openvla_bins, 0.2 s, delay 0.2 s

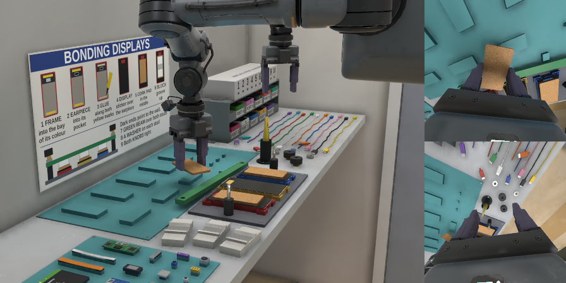R 193 -154 1587, 0 96 27, 98 -6 19, 74. L -53 53 1365, -1 96 27, 84 -14 53, 51. Base. Camera 476, 0 -96 -27

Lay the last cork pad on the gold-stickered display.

128 128 128 128 128 128 199 165 133 119 128 95 120 128 128 128 128
